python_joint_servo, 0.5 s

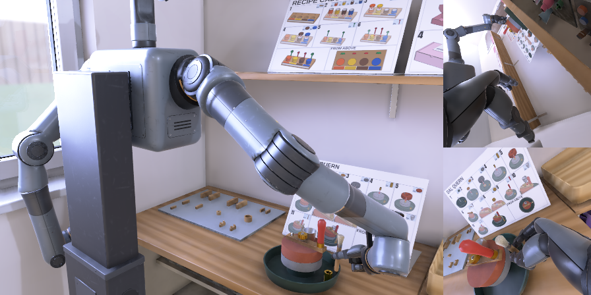R joints -27 61 -1 79 137 -53 -14, 333 -448 100, 6 90 -43, 90 -24 -36, 0, tips 17 34 123, 24 54 124, 6 45 63, -14 43 56. L joints -53 13 -20 63 -10 103 -90, 91 265 114, 88 34 32, -28 93 -22, 96, tips 17 13 122, 29 -106 123, 6 -107 125, -18 -107 121. Torso joints 850. Base. Camera -547 -792 614, 73 64 -23, 66 -75 0
right.servo_j([-0.464, 1.060, -0.020, 1.380, 2.384, -0.918, -0.237])
right.gripper.move(0.000)
right.move_thumb(0.017, 0.034, 0.123)
right.move_index(0.024, 0.054, 0.124)
right.move_middle(0.006, 0.045, 0.063)
right.move_ring(-0.014, 0.043, 0.056)
left.servo_j([-0.926, 0.233, -0.344, 1.100, -0.167, 1.805, -1.579])
left.gripper.move(0.096)
left.move_thumb(0.017, 0.013, 0.122)
left.move_index(0.029, -0.106, 0.123)
left.move_middle(0.006, -0.107, 0.125)
left.move_ring(-0.018, -0.107, 0.121)
torso.move(0.850)
base.move(0.000, 0.000, 0.000)

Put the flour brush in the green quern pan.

right.servo_j([-0.458, 1.061, -0.047, 1.389, 2.392, -0.890, -0.247])
right.move_thumb(0.023, 0.053, 0.116)
right.move_index(0.023, 0.037, 0.116)
right.move_ring(-0.013, 0.042, 0.056)
left.servo_j([-0.921, 0.232, -0.345, 1.092, -0.166, 1.808, -1.580])
left.move_index(0.029, -0.106, 0.124)
torso.move(0.851)
